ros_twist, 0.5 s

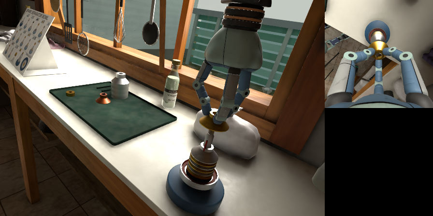R 556 -152 202, 3 -2 -100, 58 -82 3, 22, tips 0 -19 147, 16 9 147, -17 9 146. Base. Camera 326 -442 351, 34 84 -41, 94 -30 16

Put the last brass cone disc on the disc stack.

twist: {linear: {x: 0.001, y: 0.000, z: -0.043}, angular: {x: 0.00, y: 0.00, z: 0.00}}
gripper: {position: 0.008}
thumb: {thumb_x: 0.000, thumb_y: 0.000, thumb_z: 0.000}
index: {index_x: 0.000, index_y: 0.000, index_z: 0.000}
middle: {middle_x: 0.000, middle_y: 0.000, middle_z: 0.000}
cmd_vel: {linear: {x: 0.000, y: 0.000}, angular: {z: 0.000}}
